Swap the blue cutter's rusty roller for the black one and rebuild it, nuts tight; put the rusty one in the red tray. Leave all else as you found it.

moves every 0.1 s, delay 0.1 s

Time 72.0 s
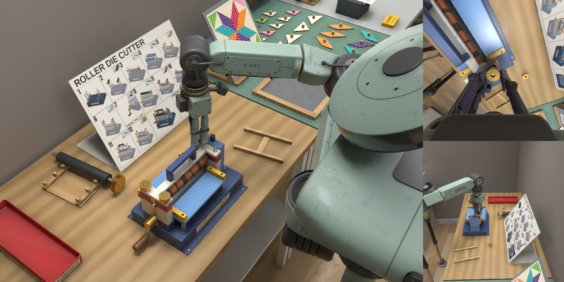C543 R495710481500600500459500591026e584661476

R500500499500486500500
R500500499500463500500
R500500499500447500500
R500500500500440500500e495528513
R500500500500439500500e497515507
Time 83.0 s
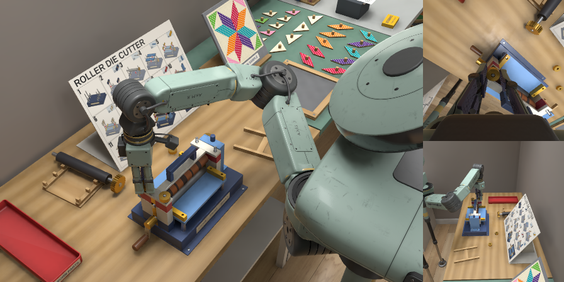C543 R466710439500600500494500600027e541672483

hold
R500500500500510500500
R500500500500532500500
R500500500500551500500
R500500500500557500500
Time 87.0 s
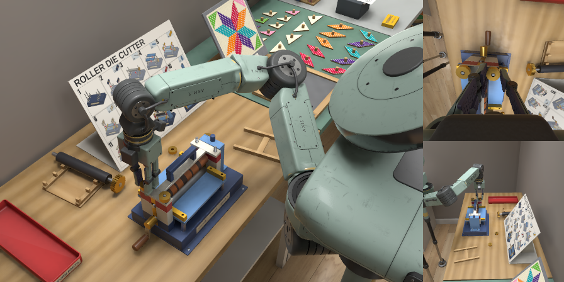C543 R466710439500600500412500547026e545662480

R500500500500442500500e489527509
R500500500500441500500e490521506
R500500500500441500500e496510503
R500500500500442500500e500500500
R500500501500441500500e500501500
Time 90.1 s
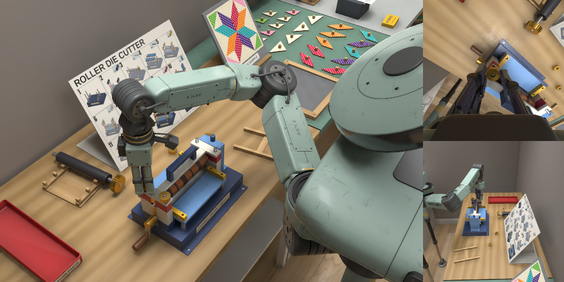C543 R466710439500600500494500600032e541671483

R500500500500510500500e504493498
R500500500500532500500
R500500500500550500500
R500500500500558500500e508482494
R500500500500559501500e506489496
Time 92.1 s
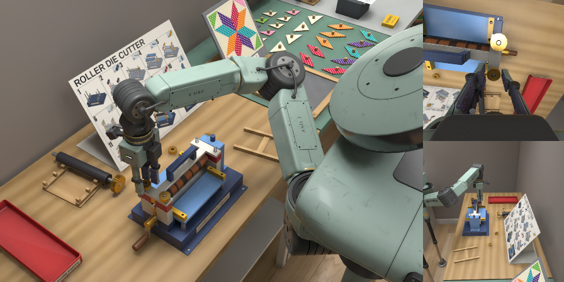C543 R466710439500600500444500417033e545663480

R500500500500560500500e500500500
R500500500500559500500e500500500
R500500500500558500500e500500500
R500500500500559500500e501496498
R500500500500549500500
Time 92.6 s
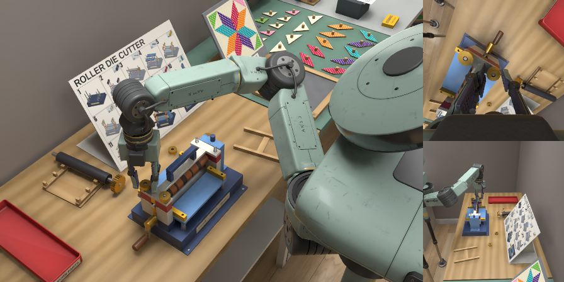C543 R466710439500600500401500516033e545663480

R500500500500527500500
R500500500500508500500
hold
hold
R500500500500500500489
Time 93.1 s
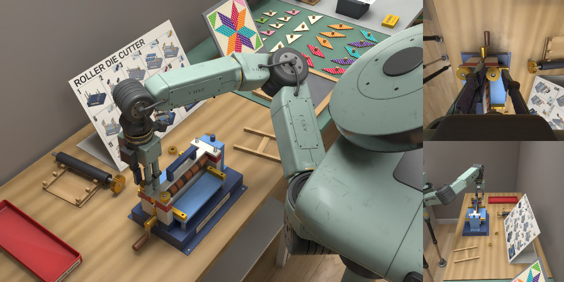C543 R466710439500600500419500558033e546659479

hold
hold
hold
hold
hold
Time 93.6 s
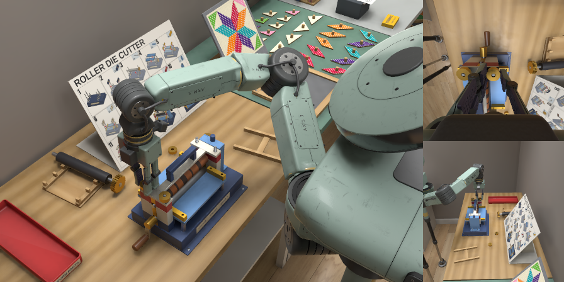C543 R466710439500600500419500558026e546659479

R500499500500490500500
R500499500500467500500e494517507
R500499500500449500500
R500499501500443500500
R500499501500440500500
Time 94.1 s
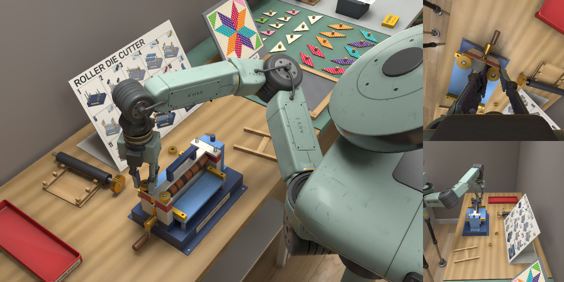C543 R466710439500600500400500507026e544665481

R500499501500442500500e496512504
R500499501500441500500e498504501
R500499501500440500500e500500500
R500499501500442500500e501497499
R500499501500442500500e500500500
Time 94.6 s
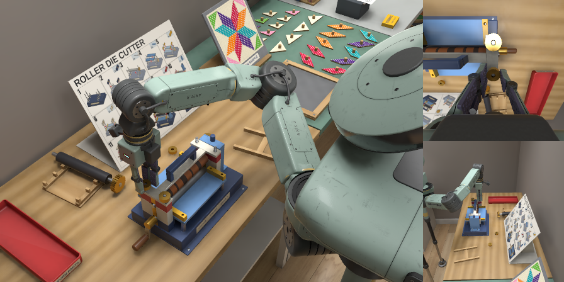C543 R466710439500600500451500413025e541672483

R500499501500441501500e502499500
R499499501500442501500e500500500
R499499501501442500500e500499500
R499499501501440500500e500497499
R499499501500442500500e500500500
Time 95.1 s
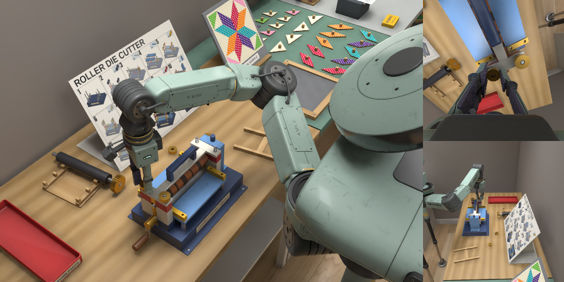C543 R466710439500600500548500412025e541672483

R499499501500441501500e502499500
R499499500500441501500e500501500
R499499500500442500500e500497499
R499499500500441500500e500499500
R500499500500442500500e500500500
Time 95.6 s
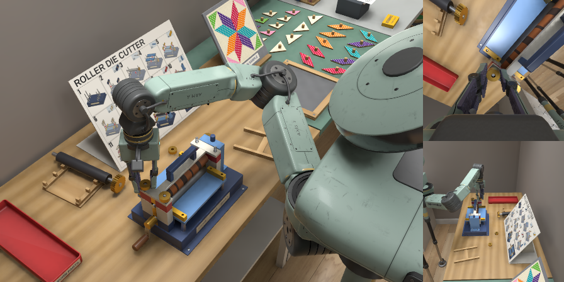C543 R466710439500600500599500515025e541672483

R500499500500441500500e501499500
R500499500500442500500e501501501
R500499500500440500500e500497499
R500499500500441500500e498504501
R500499500500450500500
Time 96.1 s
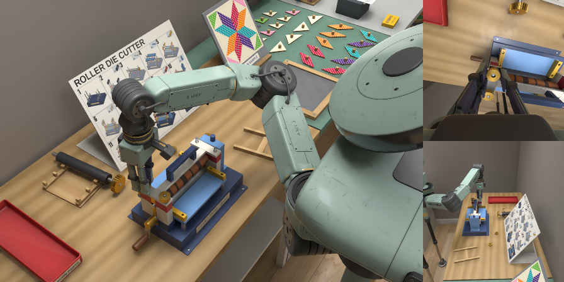C543 R466710439500600500529500596025e541671483

R500499500500474500500
R500499500500491500500
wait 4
R501499500
hold
R501498501
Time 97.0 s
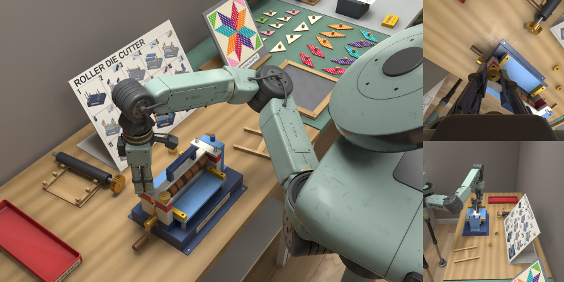C543 R466710439500600500494500600025e539675484

hold
hold
R501498500500500500510
R501498500500500500507
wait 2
R500501500500510500500
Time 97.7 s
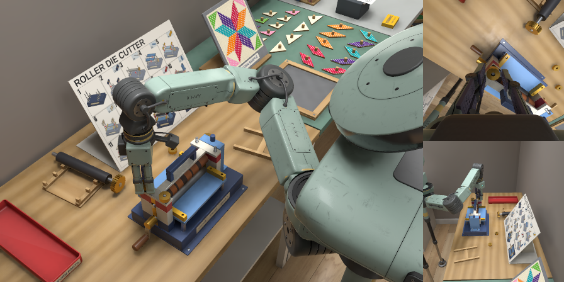C543 R466710439500600500494500600033e540675484

R500501500500533500500e507484496
R500500500500551500500
R500499500500557500500
R500500500499559500500
R500500500500558501500e507486495
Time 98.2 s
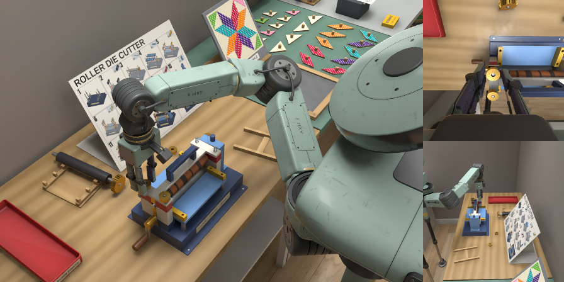C543 R466710439500600500565500576032e543666481

R500500500500560500500e503494498
R500500500500559500500e501498499
R500500500500559500500e499503501
R500500500500558500500e501500500
R500500500500559501500e501499500
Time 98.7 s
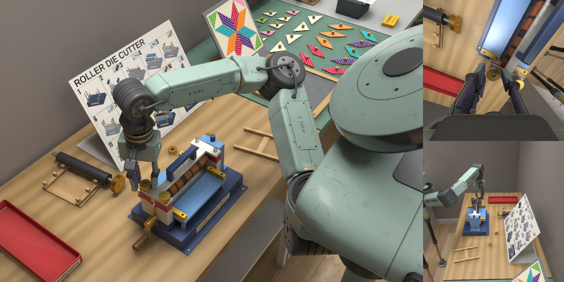C543 R466710439500600500597500474032e545663480

R500499500500560500500e500503502
R500500500500559500500e500498499
R500500500500558500500e500498499
R500500500500559500500e499502501
R500500500500559500500e499501500
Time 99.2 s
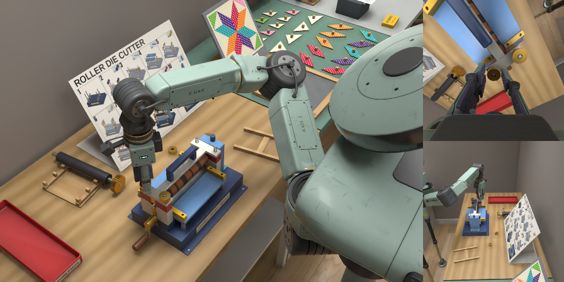C543 R466710439500600500518500402032e545662480

R500500500500560500500e499501500
R500500500500558500500e500500500
R500500500500558500500e500498499
R500500500500558500500e500502501
R500500500500559500500e500500500
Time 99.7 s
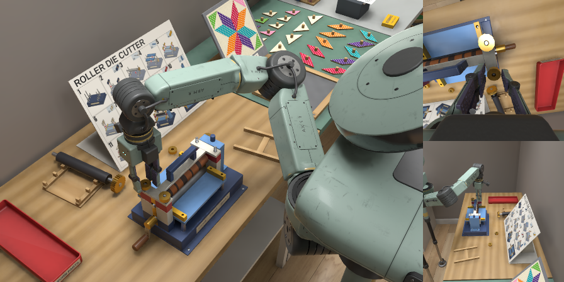C543 R466710439500600500419500441032e545662480

R500500500500559500500e500498499
R500500500501558500500e499502501
R500500500500559500500e501496498
R500500500500550500500
R500499500500527500500
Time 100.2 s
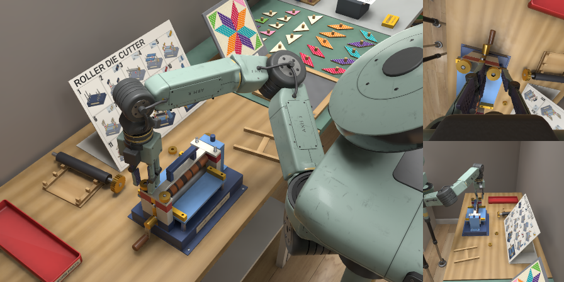C543 R466710439500600500411500545032e545662480

R500500500500508500500
hold
hold
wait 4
R500500500500500500489
hold
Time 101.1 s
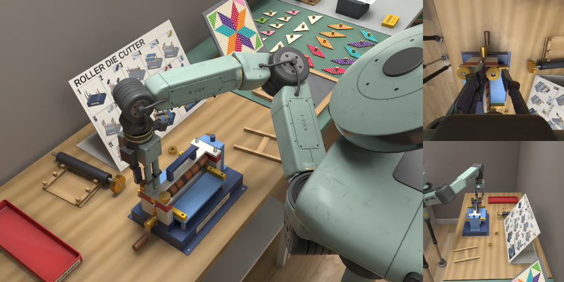C543 R466710439500600500419500558032e546659478

hold
hold
hold
hold
R500500500500490500500
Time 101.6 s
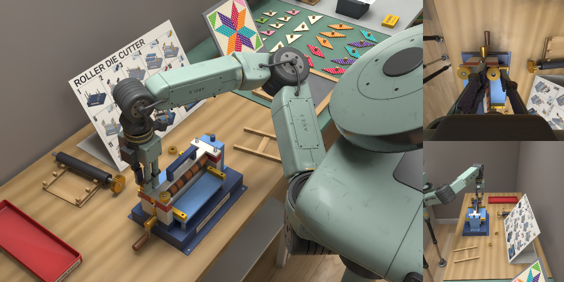C543 R466710439500600500419500558025e546659478

R500500500500467500500
R500500500500449500500e490526511
R500500500500443500500
R500500500500441500500
R500500500500440500500e496511503
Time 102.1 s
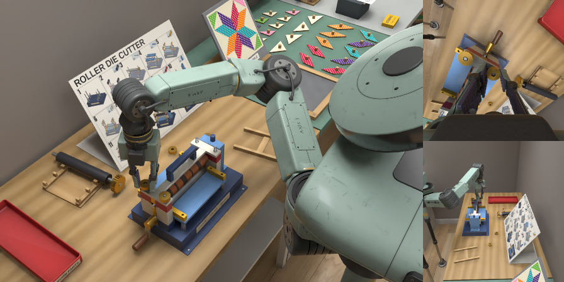C543 R466710439500600500400500496025e543668482

R500500500500442500500e499502500
R500500500500441500500e500501500
R500500500500440500500e500500500
R500500500500441500500e499503501
R501500500500440500500e501497499
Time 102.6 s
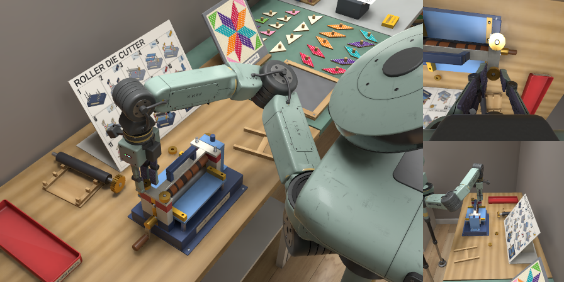C543 R466710439500600500460500408025e542671483

R501500500500441500500e500500500
R501500500500441500500e500500500
R501500501500442500500e501500500
R501500501501440500500e499501500
R500500501501441500500e500498499
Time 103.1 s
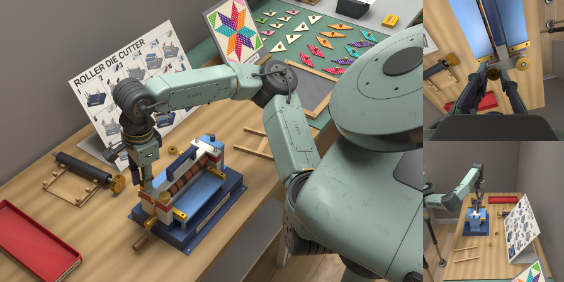C543 R466710439499600500566500425025e542671483

R500500501500441500500e499501500
R500500501500441500500e500500500
R500500501500442500500e500500500
R500500501500441500500e500500500
R500500501501441500500e501499500
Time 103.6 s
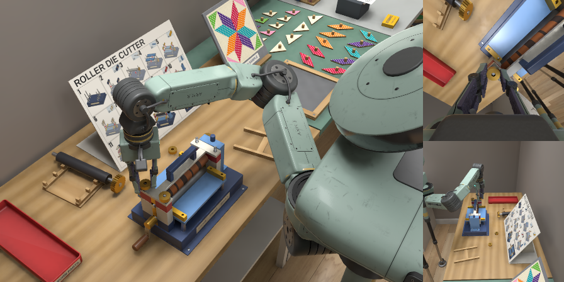C543 R466710439500600499599500515025e542671483

R500500501500441500500e499501500
R500500501500441500500e500498499
R499500501500440500500e497504501
R499500501500451500500
R499500501500474500500
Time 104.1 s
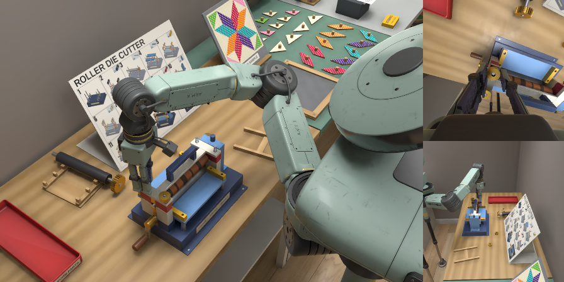C543 R466710439500600499518500598025e541672483

hold
hold
R499500500500500501510
R499500500500500501507
hold
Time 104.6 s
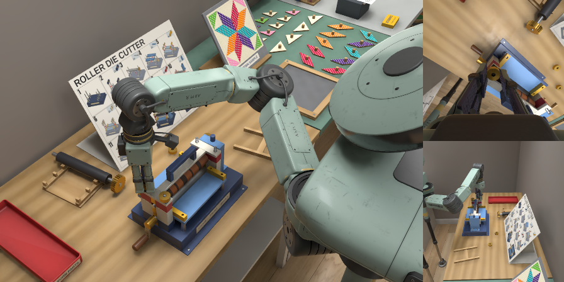C543 R466710439500600500494500600025e540675484

R499500500500501500500
hold
hold
R500500500500502500500
R500500500500520500500
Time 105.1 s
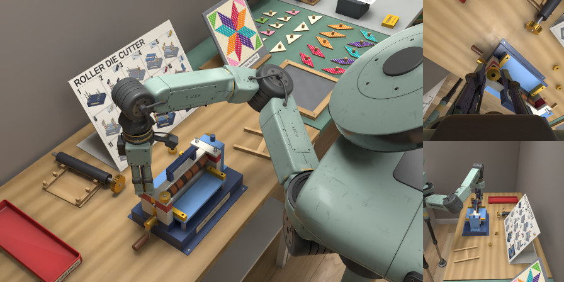C543 R466710439500600500494500600033e540675483

R500500500500544500500
R501500500500556500500e512475493
R500500500500558500500
R500500500500560500500e508482494
R500500500500558500500e505490496
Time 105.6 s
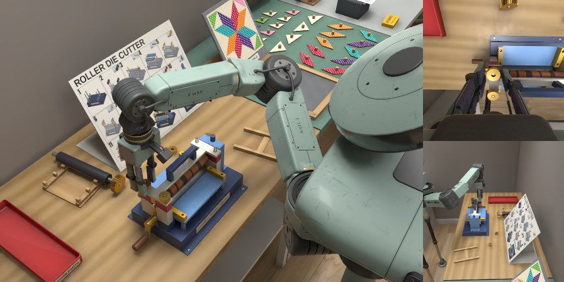C543 R466710439500600500557500582033e544665481

R500500501500559500500e502498499
R500499501500559500500e501502501
R500500500500559501500e501500500
R500500500500560500500e500500500
R500500500500558500500e500499500
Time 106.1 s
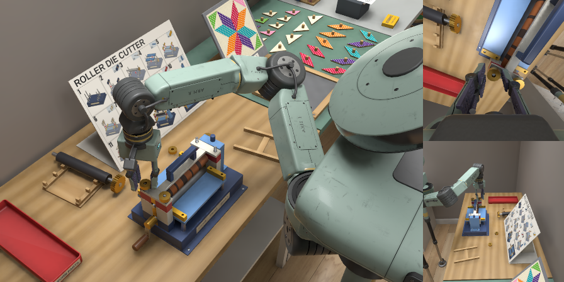C543 R466710439500600500596500473033e545663480

R500500500500559500500e500500500
R500500500500559500500e498503501
R500500500500559500500e500499500
R500500500500559500500e500499500
R500500500500560500500e499503501
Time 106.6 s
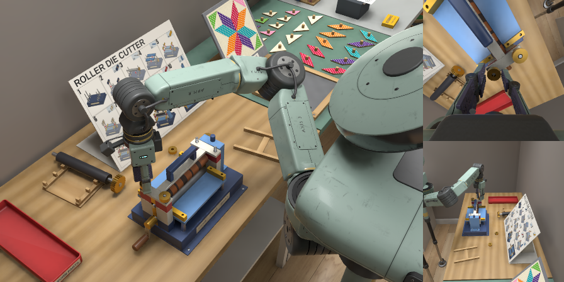C543 R466710439500600500519500402033e545663480

R500500500500558500500e500498499
R500500500500560500500e500498499
R500500499500558500500e499502501
R500500500500560500500e500499499
R500500500500558500500e500499499
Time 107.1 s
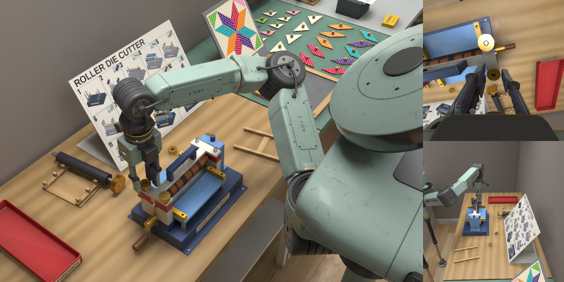C543 R466710439500600500419500441033e545663480

R500500500500560500500e499501500
R500500500500560500500e500500500
R500500500500558500500
R500500500500538500500
R501500500500515500500
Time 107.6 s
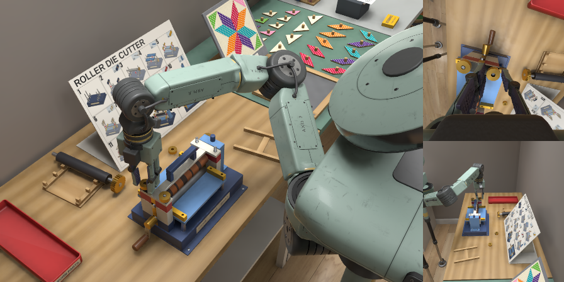C543 R466710439500600500411500546033e546660479

R500500500500503500500
hold
R500500500500499500489
hold
R500500500500500500500
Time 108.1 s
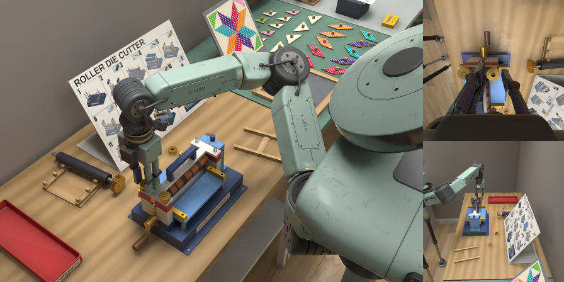C543 R466710439500600500418500558033e547658478

hold
hold
hold
R500500500500498500500e498504502
R500500500500480500500e495513506
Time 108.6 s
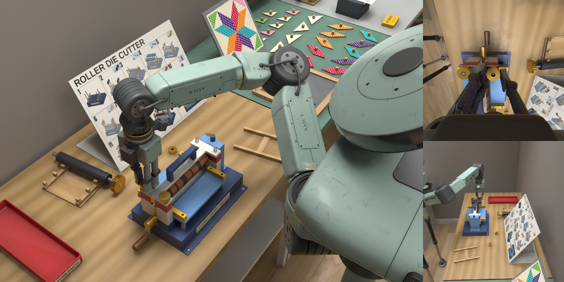C543 R466710439500600500418500558025e547658478

R500500500500456500500
R500500500500444500500
R500500500500442500500
R500500500500442499500e492516505
R500500500500441500500e495511503
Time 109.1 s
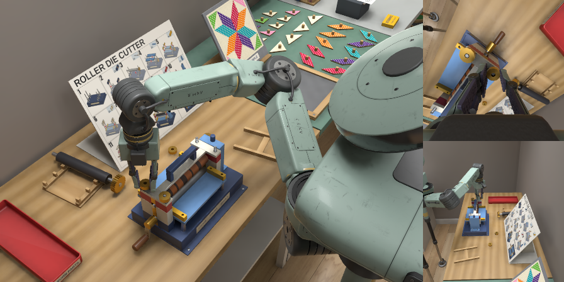C543 R466710439500600500401500485025e543668482

R501500500500440500500e500503501
R501500500500441500500e499501500
R501500500500442500500e501499500
R501500500500442500500e500499499
R501500501500441500500e500499499
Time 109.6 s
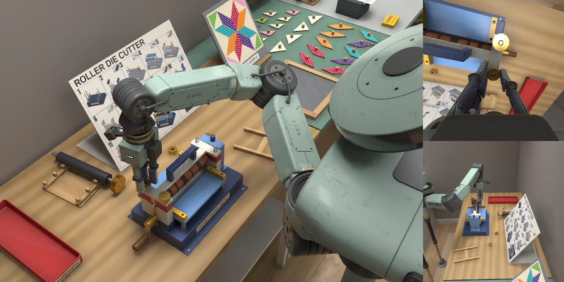C543 R466710439500600500460500408025e542671483

R501500501500441500500e500498499
R500500501501441500500e499502501
R500500501501441500500e500500500
R500499501500441500500e500500500
R500499501500442500500e500500500
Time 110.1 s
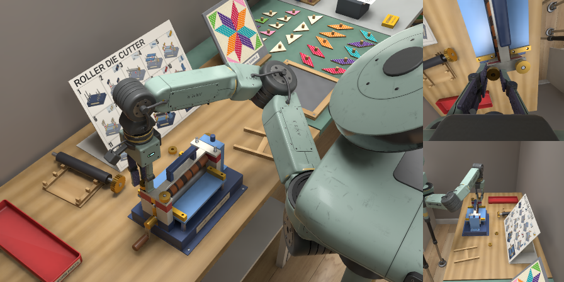C543 R466710439500600500574500433025e541671483

R500499501501441500500e500498499
R500499501501442500500e499501500
R500499501500442500500e501499500
R500500501500440500500e499501500
R500500501500441500500e500500500
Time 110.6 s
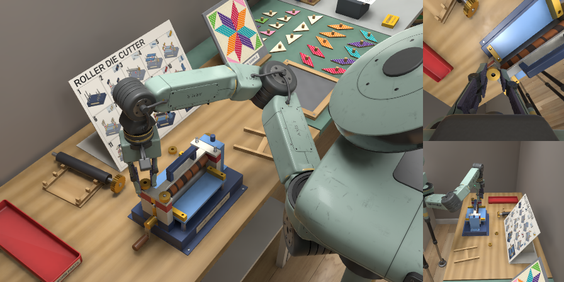C543 R466709439500600500593500537025e541671483

R499500500500441500500e500497499
R499500500500441500500e499500500
R500499500500443500500
R500492500500462500500
R499485500e497493497
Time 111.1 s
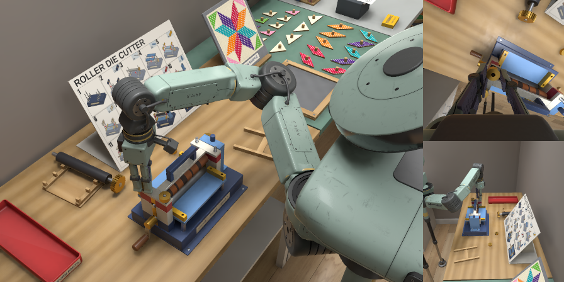C543 R466709439500600499508500600025e540674483

R492483496500513500500e494481492
R482487492501533500500e488476489
R475501489500544500500e482483489
R472516488500550501500e478491490
R472527488500552501500
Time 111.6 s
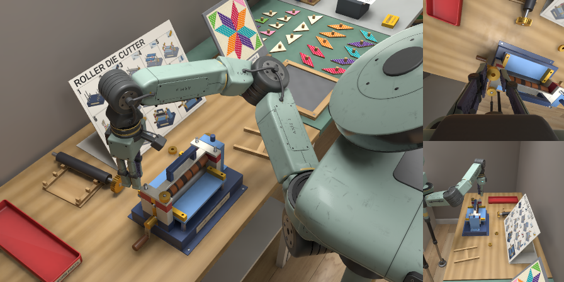C543 R459704436501600500537500593025e534666479

R476531489500552501500e482499494
R480534491500553501500e482511498
R484537493500553501500e486511499
R487539494500553501500e489511500
R490539495500553501500e488518502
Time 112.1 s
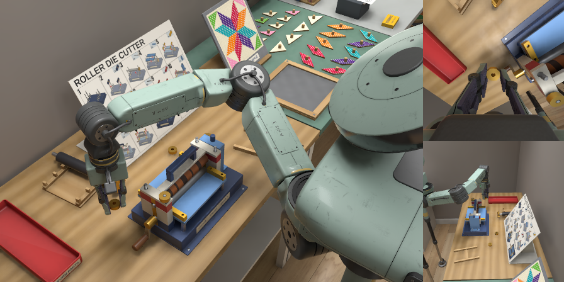C543 R448719430500600500596500529025e524667476

R493539496500552501500e491516502
R494541498500552500500
R497535499500542500500
R499530499500532501500
R500522500500519501500
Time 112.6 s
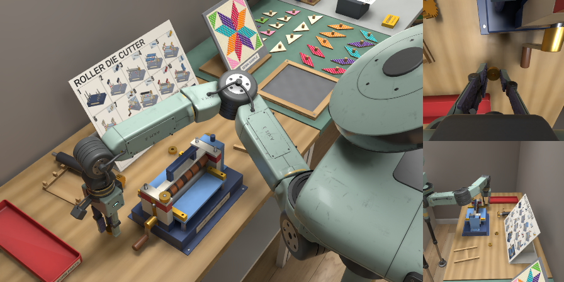C543 R443742428501600500574500432025e519674476

R500515500
R500508500
hold
hold
hold
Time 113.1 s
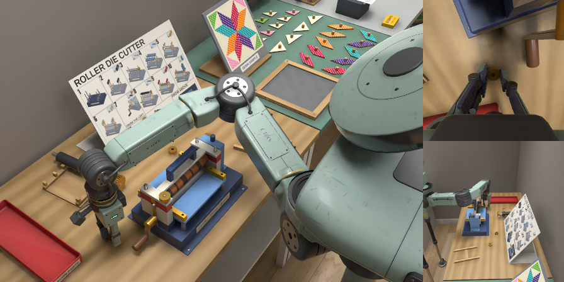C543 R443750428500600500561500421025e518676476

R501500500500500500510
R500500500500500500507
R500500500
hold
hold
R500492500
